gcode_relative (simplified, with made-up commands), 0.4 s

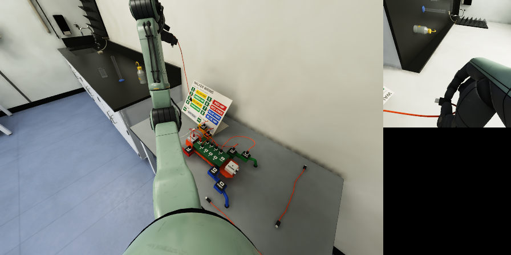R 853 92 605, 63 -60 -50, 72 69 7, 1, tips 22 41 128, 25 67 131, 8 54 76, -13 52 67. Base. Head 0 44. Camera 112 0 736, 72 0 -69, 0 -100 0

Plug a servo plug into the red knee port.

G91 G1 X70.4 Y56.5 Z-26.0 A0.0 B0.0 C0.0 S0.0
